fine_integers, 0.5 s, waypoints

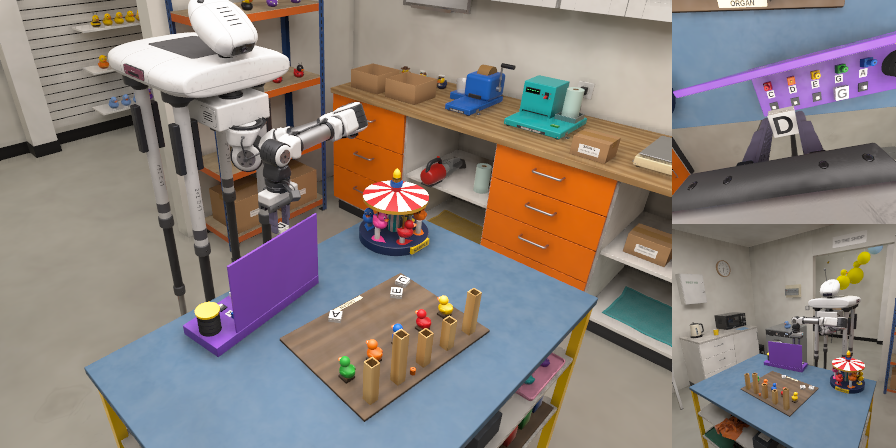R 572 -143 1069, 0 0 -100, 11 -99 0, 33. Base. Camera 1595 -922 1846, -61 60 -52, 70 71 0
57228,-14262,106903,31336,1805,-64,3319,0,0,0

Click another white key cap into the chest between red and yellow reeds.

57179,-14309,106945,31341,1799,-52,2215,-3770,-2754,-46
